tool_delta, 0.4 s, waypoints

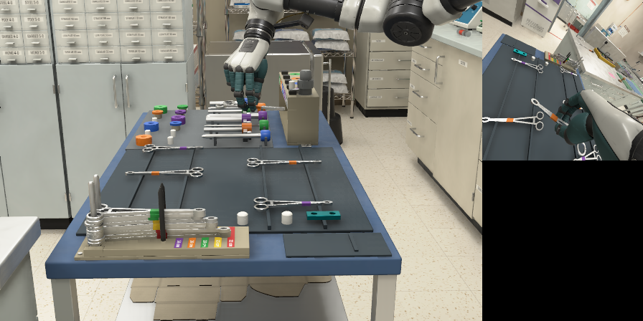R 19 287 1283, 0 100 -1, -48 -1 -88, 6, tips 15 37 124, 24 58 125, 6 59 125, -10 42 56, -22 42 51. Base. Camera 426, 0 31 95, 100 1 0

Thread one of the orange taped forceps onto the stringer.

R497497497501501492494t502515494i499493498m500493496r500500500l501499501
